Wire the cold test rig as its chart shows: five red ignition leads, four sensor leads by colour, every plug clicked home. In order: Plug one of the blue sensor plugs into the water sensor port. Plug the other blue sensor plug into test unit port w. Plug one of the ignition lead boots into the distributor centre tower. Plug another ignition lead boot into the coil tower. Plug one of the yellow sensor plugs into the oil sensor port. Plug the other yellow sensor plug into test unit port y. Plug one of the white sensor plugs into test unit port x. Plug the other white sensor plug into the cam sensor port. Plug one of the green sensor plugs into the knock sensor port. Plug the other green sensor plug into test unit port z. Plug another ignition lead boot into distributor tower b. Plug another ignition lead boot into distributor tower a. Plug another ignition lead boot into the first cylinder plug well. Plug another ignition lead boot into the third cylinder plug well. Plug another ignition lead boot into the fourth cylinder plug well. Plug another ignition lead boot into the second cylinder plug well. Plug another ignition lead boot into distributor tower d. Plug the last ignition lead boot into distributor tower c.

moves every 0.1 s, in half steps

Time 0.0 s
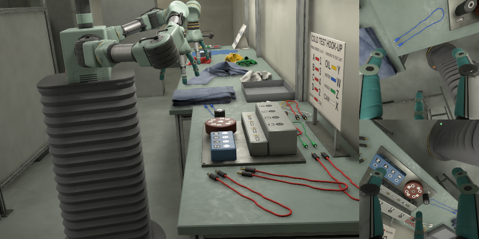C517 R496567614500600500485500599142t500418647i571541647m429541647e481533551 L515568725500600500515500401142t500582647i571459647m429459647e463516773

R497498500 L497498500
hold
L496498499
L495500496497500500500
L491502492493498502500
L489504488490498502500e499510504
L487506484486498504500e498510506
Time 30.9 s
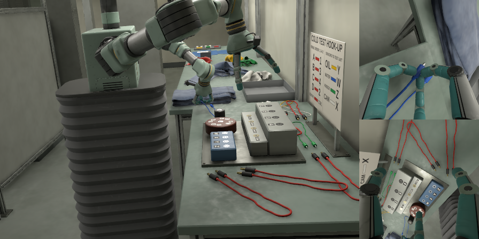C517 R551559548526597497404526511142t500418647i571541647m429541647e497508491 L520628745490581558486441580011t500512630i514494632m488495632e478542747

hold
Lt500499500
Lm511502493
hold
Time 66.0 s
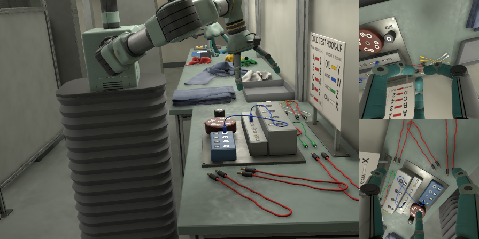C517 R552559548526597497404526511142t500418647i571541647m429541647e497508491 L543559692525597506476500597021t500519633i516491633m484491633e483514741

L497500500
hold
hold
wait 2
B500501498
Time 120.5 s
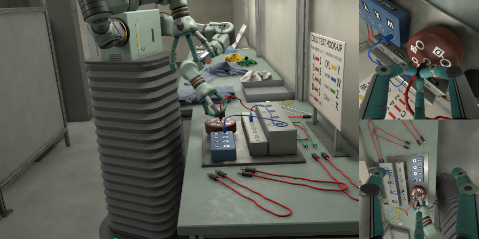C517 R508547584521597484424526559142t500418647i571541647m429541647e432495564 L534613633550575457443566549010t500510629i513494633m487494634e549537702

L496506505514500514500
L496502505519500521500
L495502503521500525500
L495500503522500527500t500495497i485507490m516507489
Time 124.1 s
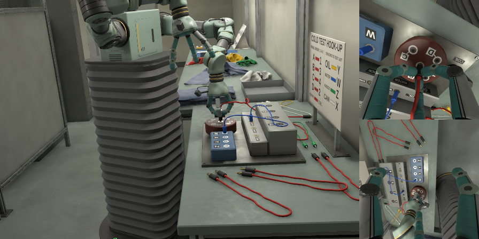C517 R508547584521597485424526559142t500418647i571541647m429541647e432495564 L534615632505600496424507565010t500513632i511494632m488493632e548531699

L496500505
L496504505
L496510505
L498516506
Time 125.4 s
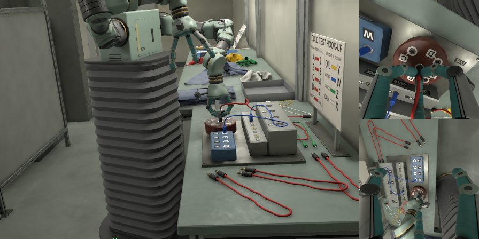C517 R508547584521597485424526559142t500418647i571541647m429541647e432496564 L533617632506600495424507565010t500512632i511493632m488493632e548533698

L498500506
L498498506
hold
hold
Li476514477m524514478
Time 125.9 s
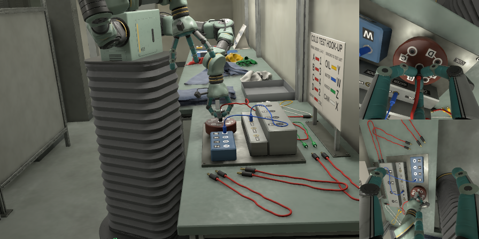C517 R508547584521597485424526559142t500418647i571541647m429541647e432495564 L533617632505600496424507565010t500512632i511493632m488493632e548532699

Lt500487490i482511484m519511485
Lt500497496i494504494m507504494
Lt500504500i503499500m498499500
Lt500505500i505498500m497498500
Lt500506501m497498501
L497496503i505497501m496498501
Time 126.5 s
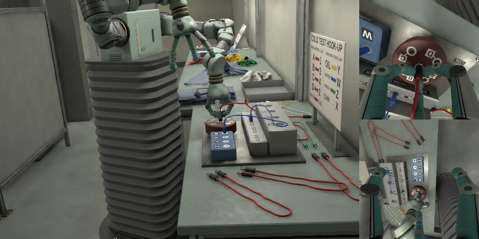C517 R508547584521597484424526559142t500418647i571541647m429541647e432495564 L533617633505600496424507565018t500517632i515492632m485492632e548532699

L497484503i502498501m496498501
L497468503i501499500
L496444505
L498422506
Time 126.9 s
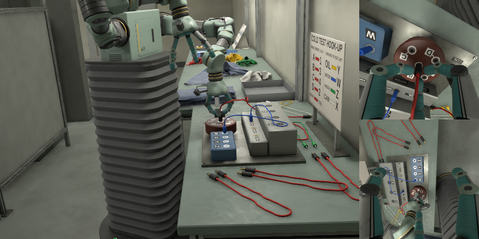C517 R508547584521597485424526559142t500418647i571541647m429541647e432495564 L533614633505600496424507565023t500519632i517490633m482490633e549530699

L498392509500502500500m500499500
L501368511501506498500
L506352518500512497500m501500500
L511348527501518496500m502500499
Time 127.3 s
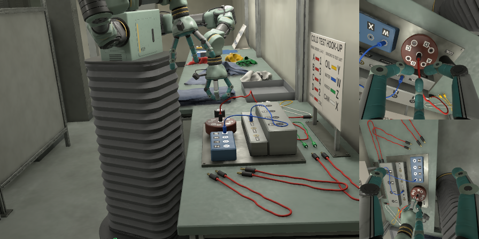C517 R508547584521597485424526559142t500418647i571541647m429541647e432495564 L533595634506600495426508567024t500519632i517490633m482489633e550515701

L518352541501522496500m502501499
L524358552501524496500
L531366563502528494500
L537374571502530494500
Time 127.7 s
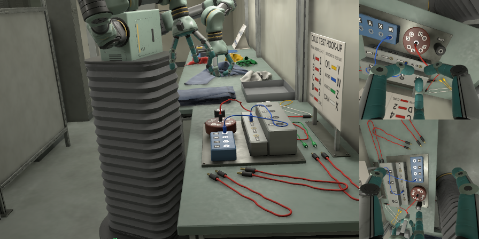C517 R508547584521597485424526559142t500418647i571541647m429541647e432495564 L536574639508600495434509574023t500519632i517490633m483490632e552499711

L544384582504534493500
L547394590504536493500
L551406598505538491500
L553416605505538491500
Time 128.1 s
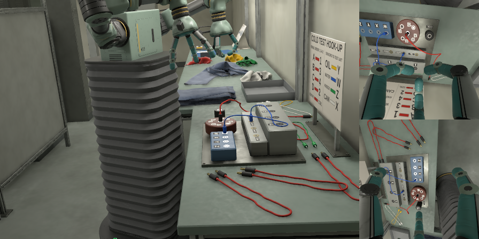C517 R508547584521597485424526559142t500418647i571541647m429541647e432496564 L544554654511599494452511587023t500519632i517490633m484490632e553489726

L556428610505540491500
L560438614505540491500e512500615
L562448618505542491500e511512617
L562458618506542490500e508520614
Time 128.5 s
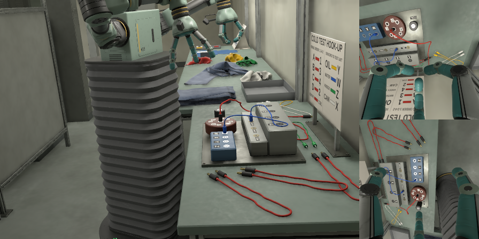C517 R508547584521597485424526559142t500418647i571541647m429541647e432496564 L554544672515599493473511596023t500519632i517490633m484490632e555487746

L564468620506542490500e504526613
L562476621509542489500e499534612
L562486621509544489500
L562498618509546489500
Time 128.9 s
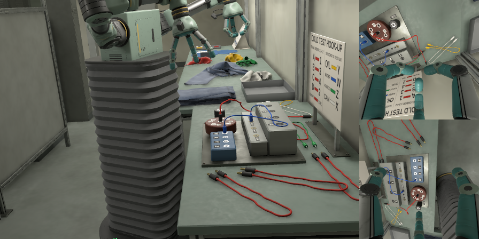C517 R508547584521597485424526559142t500418647i571541647m429541647e431496564 L564539691519598493497508600023t500519632i517490633m484490632e555492765

L560512614510546488500
L557524606510546488500
L542534583509540489500
L526536556506530492500
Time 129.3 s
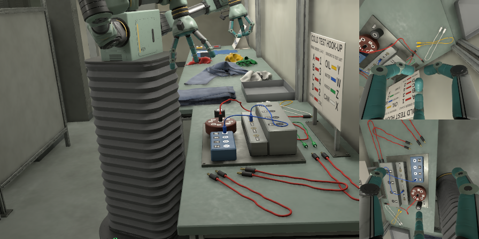C517 R508547584521597484424526559142t500418647i571541647m429541647e432496564 L574542708523597492523502597023t500519632i517490633m484490632e553501781

L512528529504518495500
L504514511503508497500
hold
hold
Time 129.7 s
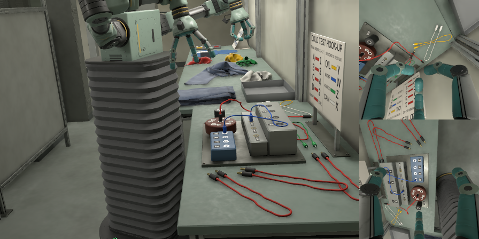C517 R508547584521597484424526559142t500418647i571541647m429541647e432496564 L576546711524597492531500595023t500519632i517490633m484490632e552505784

hold
hold
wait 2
L496498499
hold
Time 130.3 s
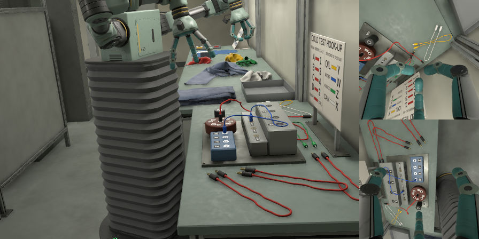C517 R508547584521597484424526559142t500418647i571541647m429541647e432496564 L576546711525597492530500595023t500519632i517490633m484490632e552505784

hold
hold
L496496502
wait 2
B500499496
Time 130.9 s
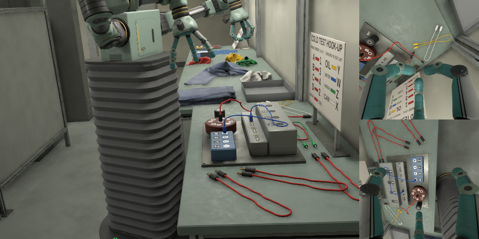C517 R508547584521597484424526559142t500418647i571541647m429541647e432496564 L575546711525597492530500595023t500519632i517490633m484490632e552505784

B502496483
B504491464
B506487447
B507484437
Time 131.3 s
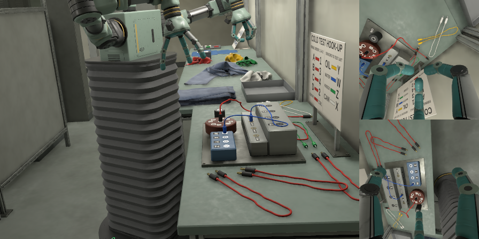C517 R498546576519597482429526565142t500418647i571541647m429541647e420496562 L576546697524597490538500592023t500519632i517490633m484490632e559505770

B507483433
B507483437
B505486447
B504491464
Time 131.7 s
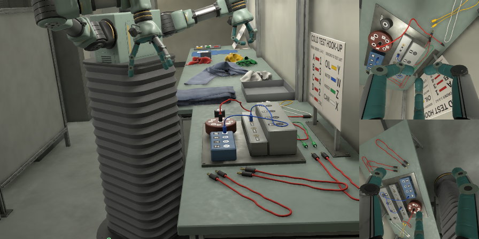C517 R473547559516597480441526577142t500418647i571541647m429541647e394496560 L571546664522597487554499584023t500519632i517490633m484490632e567505741

B501496483
hold
hold
hold
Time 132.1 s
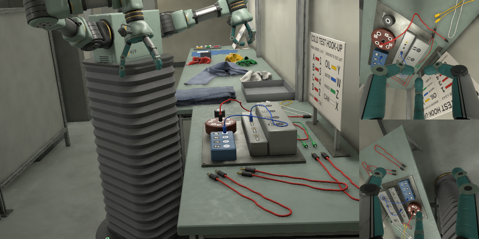C517 R469546558515597479444526578142t500418647i571541647m429541647e390495560 L570546661521597486556500583023t500519632i517490633m484490632e568505737

hold
hold
hold
hold
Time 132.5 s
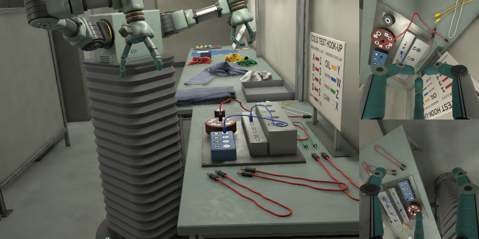C517 R469547558515597479444526579142t500418647i571541647m429541647e390496560 L570546660521597486556500583023t500519632i517490633m484490632e568505736

hold
hold
hold
hold
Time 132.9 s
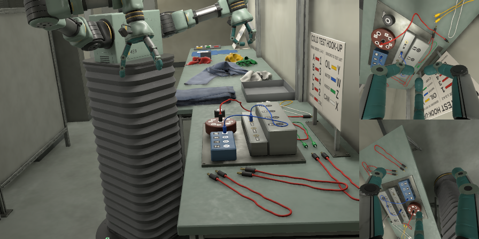C517 R469547558515597479444526579142t500418647i571541647m429541647e390496560 L570546661521597486556500583023t500519632i517490633m484490632e568505737

hold
L503480503503506497500t500502500i502499500m498499500
L512462505504514493500
L538448508507528485500
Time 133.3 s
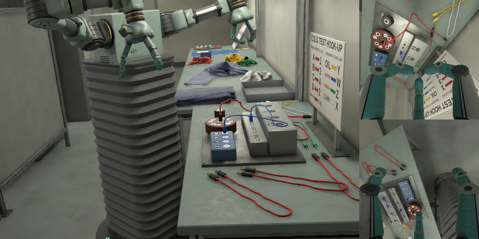C517 R469547558515597479444526579142t500418647i571541647m429541647e390496560 L571543661523596486560498580026t500521632i518489633m482489632e568504736

L565448513511540478500
L589464518518550473500
L605484521519552471500
L611512521522552471500
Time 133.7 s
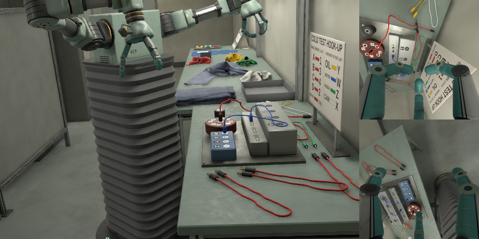C517 R469547558515597479444526579142t500418647i571541647m429541647e390496560 L583538663531594487575484564027t500521632i518489633m482489632e568505737

L612534522522550471500
L610556522523548473500
L607574522522546474500
L600592522521544476500
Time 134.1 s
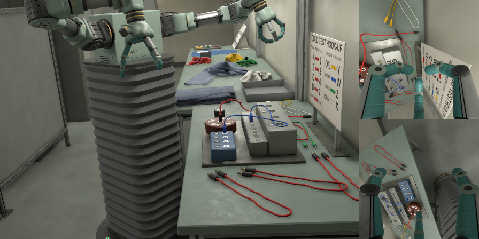C517 R469547558515597479444526579142t500418647i571541647m429541647e390496560 L604547666542590489586464535027t500521632i519489633m482489632e569515739

L592606518521540476500
L582620517519536477500
L574632515520534480500
L565642513518530481500
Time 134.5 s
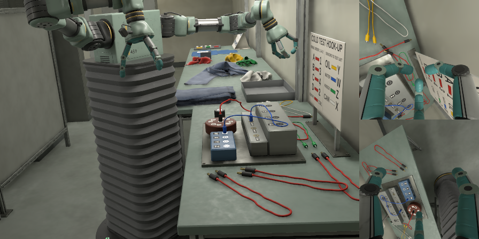C517 R469547558515597479444526579142t500418647i571541647m429541647e390496560 L618567669549586490587452513027t500521632i519489633m482489632e569529741

L555648510517528483500
L546652508514524486500
L536656507513522488500
L527660505510518488500
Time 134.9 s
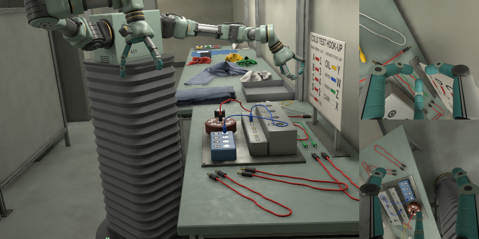C517 R469547558515597479444526579142t500418647i571541647m429541647e390496560 L626591671554584491584445497027t500521632i519489633m482489632e568541742

L520664504509516489500
L514666502508514491500
L509662502506512492500
L503638500
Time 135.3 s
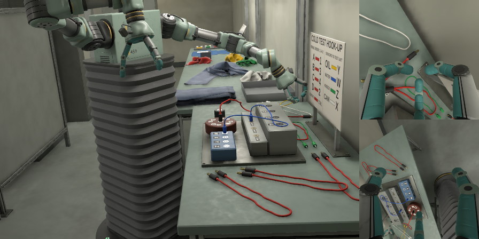C517 R469547558515597479444526579142t500418647i571541647m429541647e390496560 L629618671557582491581442487027t500521632i519489633m482489632e565553739

L498604499
L496562499
hold
hold
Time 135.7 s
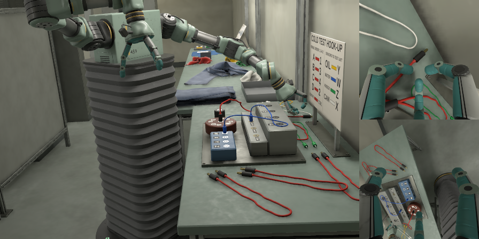C517 R469547558515597479444526579142t500418647i571541647m429541647e390496560 L629628671558581490580441487027t500521632i519489633m482489632e563559736

hold
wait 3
L498496499
hold
L498496499
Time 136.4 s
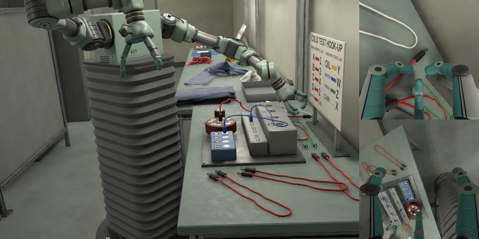C517 R469547558515597479444526579142t500418647i571541647m429541647e390496560 L629629671558581490580441487027t500521632i519489633m482489632e563559736

hold
hold
L515506504
L532516509500498500500
L546524513500496500500
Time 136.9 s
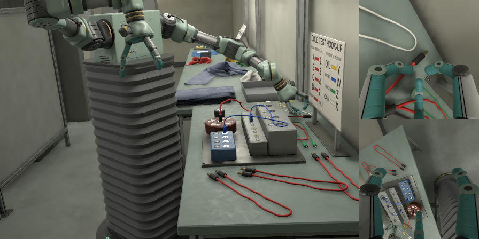C517 R469547558515597479444526579142t500418647i571541647m429541647e390496560 L632630672558581491580441487027t500521632i519489633m482489632e563560735

L546528513
L536528510501496498500
L522526505
L509520502
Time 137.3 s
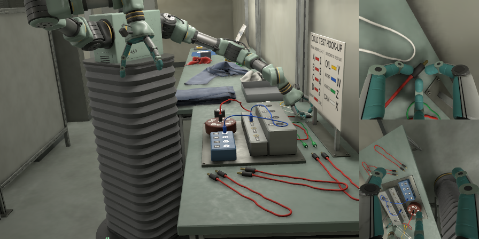C517 R469547558515597479444526579142t500418647i571541647m429541647e390496560 L638635673558581492580441488027t500521632i519489633m482489632e563562730

L500512503t500495500i496502500m503502500
L497508500i496503500m508505500
L496504502t500495500i496503500m504502500
L497506500t500496500i496503500m504502500
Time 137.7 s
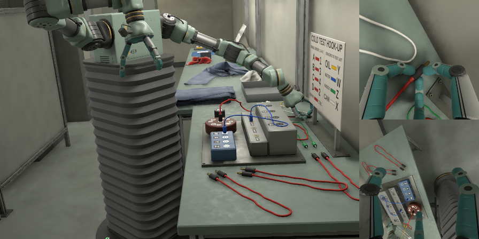C517 R469547558515597479444526579142t500418647i571541647m429541647e390496560 L638637673559581492580441489018t500517633i515492633m486492633e562563728

Lt500500499i498501499m502501499
L499508502t500498498i495502496m505503496
L499510502
Lt500497499i495501498m506502498
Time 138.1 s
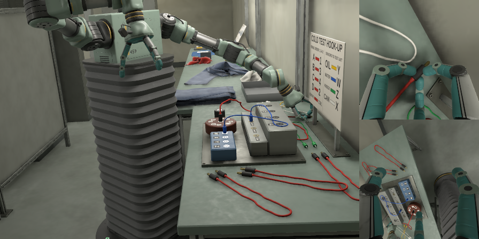C517 R469547558515597479444526579142t500418647i571541647m429541647e390496560 L638637673559581492580441489016t500517631i514493632m487494632e562563728

L496506502m505501498
L496498502
L497490503
L497476503
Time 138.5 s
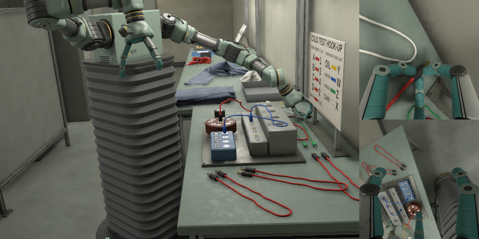C517 R469547558515597479444526579142t500418647i571541647m429541647e390496560 L638637673558581492580441488015t500516632i514493632m487494632e562563728

L497464503i495501497
L497450500t500497499i494502497m506502497
L496448502i493503496m507503496
L497450500t500498499m508503496
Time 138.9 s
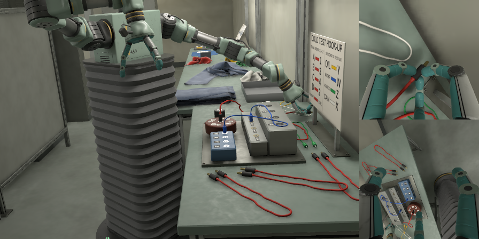C517 R469547558515597479444526579142t500418647i571541647m429541647e390496560 L638630673558581492580441489013t500514631i514493632m487494632e563560731

L497460503t500498499i492503495m509504495
L497474500t500497498i491503494m509504494
Li490503494m510504494
Lt500497498i489504493m511504493
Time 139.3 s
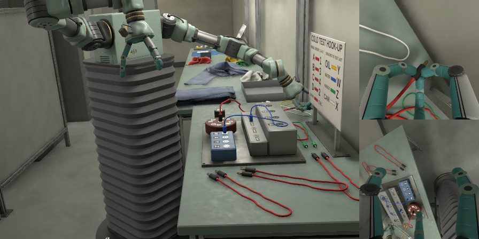C517 R469547558515597479444526579142t500418647i571541647m429541647e390496560 L638626673558581492580441488012t500513630i514494632m487495632e564558733

L499494502m511504492
Lt500497498i488504492m512504491
Lt500496499i487505492m513504491
Li487505491
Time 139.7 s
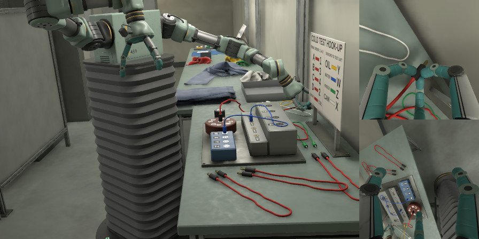C517 R469547558515597479444526579142t500418647i571541647m429541647e390496560 L638626673558581492580441488012t500512630i514494632m487495632e564558733

Li486505491m514504490
hold
hold
Lt500497499
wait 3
L492476501499500504500
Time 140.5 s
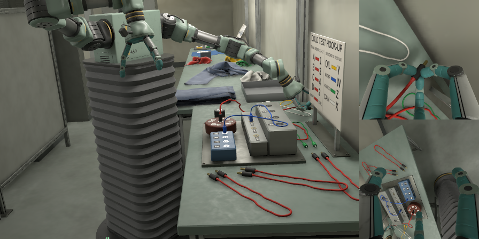C517 R469547558515597479444526579142t500418647i571541647m429541647e390496560 L638626673558581492580441488011t500512630i514493632m487494632e564558733

L483454499497498510500
L460424498492494522500i485504490m515504489
L431412494489492535500
L406412491488490545500
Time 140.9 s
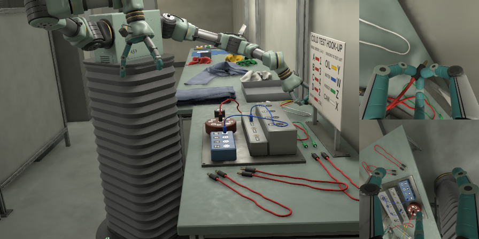C517 R469547558515597479444526579142t500418647i571541647m429541647e390496560 L633617672551586491585448493011t500512630i514493632m487494632e565553736

L384424488489490551500
L373438486490488552500
L367450487490488552500t500498500m515503489
L363458486491486550500
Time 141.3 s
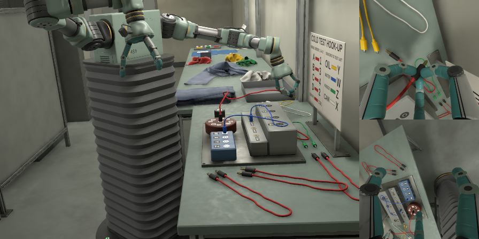C517 R469547558515597479444526579142t500418647i571541647m429541647e390496560 L614607670527595487596473501011t500512630i514493632m487494632e566546741

L361466487491486550500e504472514
L357472486494486550500i485504490
L356478488496488551500t500499500m516503488
L354482486496488551500
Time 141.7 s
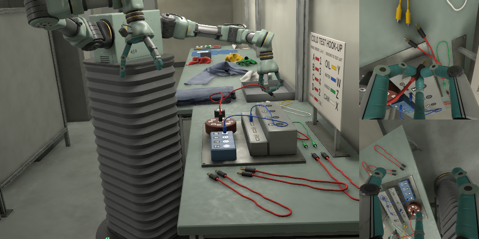C517 R469547558515597479444526579142t500418647i571541647m429541647e390496560 L591602667502599484600499509011t500512630i514493632m488494632e567542744

L357486486496488551500
L357490486497486553500i485503490
L357494486500486552500
L358498488500488552500t500499501
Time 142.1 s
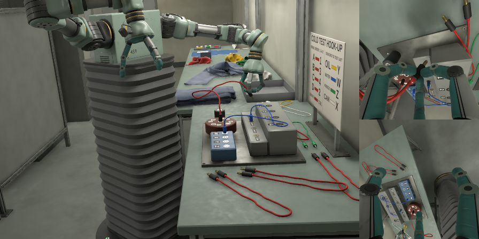C517 R469547558515597479444526579142t500418647i571541647m429541647e390496560 L568601665476595481595527516011t500512630i514493632m488494632e567542745

L360504486502488554500
L364510487502488557500
L374516488502488557500t500500501
L403520491503490549500
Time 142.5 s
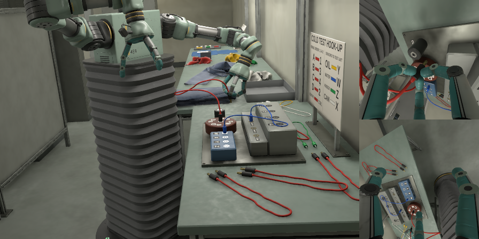C517 R469547558515597479444526579142t500418647i571541647m429541647e390496560 L546602662451584479582553522011t500512630i514493632m488494632e566546745

L431520494502492538500
L463514497501494524500
hold
hold
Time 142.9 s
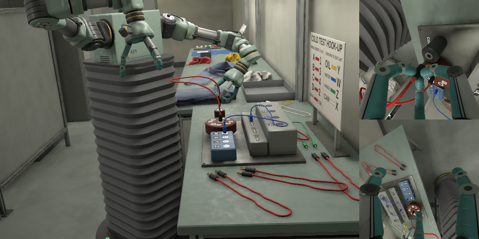C517 R469547558515597479444526579142t500418647i571541647m429541647e390496560 L537605661438575478571566525011t500512630i514493632m488494632e565551744

hold
L499498502
Lt500501501m517503487
hold
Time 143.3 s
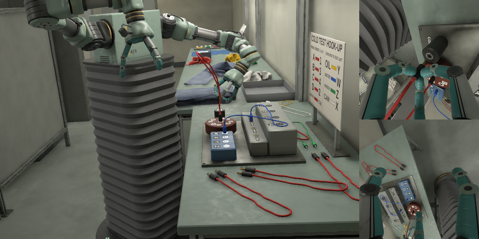C517 R469547558515597479444526579142t500418647i571541647m429541647e390496560 L537605661437575477570567525011t500512630i514493632m488494632e564551744

hold
L499500502t500501502
hold
Lt500500501
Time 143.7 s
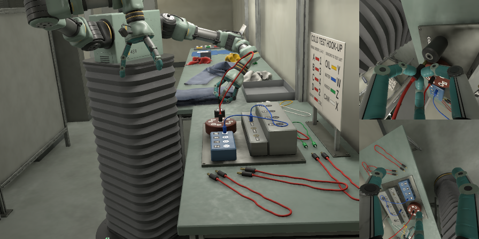C517 R469547558515597479444526579142t500418647i571541647m429541647e390496560 L537605661437575477570567525012t500513631i514493632m488494632e564551744

hold
hold
hold
hold
